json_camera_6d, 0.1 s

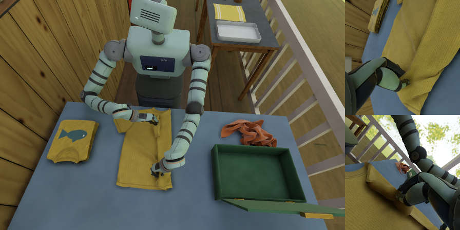R -103 45 955, 37 51 78, 93 -16 -33, 0, tips 14 37 103, 19 48 105, 4 45 104. L -57 290 832, 15 73 66, 97 2 -23, 0, tips 14 -35 103, 18 -48 105, 3 -48 104. Base. Camera 1697, 5 -53 -85
{"right": {"position": [-0.103, 0.045, 0.955], "rotation": [0.041, -0.847, 0.531, 0.930, -0.162, -0.330], "gripper": 0.000, "thumb": [0.014, 0.037, 0.103], "index": [0.019, 0.048, 0.105], "middle": [0.004, 0.045, 0.104]}, "left": {"position": [-0.057, 0.290, 0.832], "rotation": [0.181, -0.679, 0.712, 0.972, 0.015, -0.233], "gripper": 0.000, "thumb": [0.014, -0.035, 0.103], "index": [0.018, -0.048, 0.105], "middle": [0.003, -0.048, 0.104]}, "base": [0.000, 0.000, 0.000]}

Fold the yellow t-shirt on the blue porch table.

{"right": {"position": [-0.116, 0.051, 0.964], "rotation": [0.041, -0.846, 0.532, 0.925, -0.169, -0.340], "gripper": 0.000, "thumb": [0.015, 0.049, 0.097], "index": [0.017, 0.037, 0.101], "middle": [0.004, 0.042, 0.102]}, "left": {"position": [-0.061, 0.292, 0.836], "rotation": [0.157, -0.710, 0.686, 0.976, 0.006, -0.217], "gripper": 0.001, "thumb": [0.015, -0.049, 0.097], "index": [0.017, -0.036, 0.100], "middle": [0.004, -0.044, 0.102]}, "base": [0.000, 0.000, 0.000]}
